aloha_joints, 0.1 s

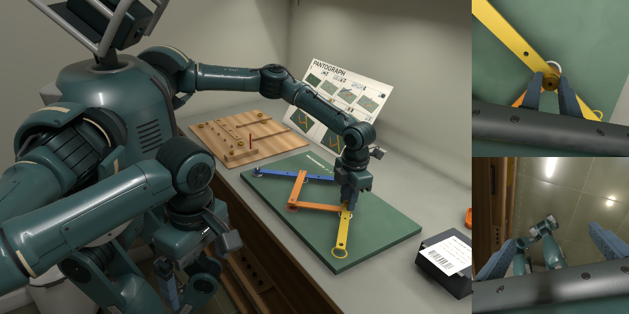R joints 127 81 -113 132 -77 96 -106, 311 -312 231, -1 0 -100, -38 -92 0, 110. L joints 85 19 -102 59 93 -76 68, 583 136 64, 0 0 -100, 47 -89 0, 24. Torso joints 394. Base. Camera 466 -663 676, -20 83 -52, 97 22 -3
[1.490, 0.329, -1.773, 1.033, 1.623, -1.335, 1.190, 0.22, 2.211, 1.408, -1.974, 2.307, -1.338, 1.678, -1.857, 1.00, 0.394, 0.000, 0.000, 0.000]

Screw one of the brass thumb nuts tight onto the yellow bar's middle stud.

[1.478, 0.330, -1.753, 1.031, 1.606, -1.344, 0.683, 0.00, 2.211, 1.407, -1.975, 2.306, -1.339, 1.677, -1.857, 1.00, 0.394, 0.000, 0.000, 0.000]
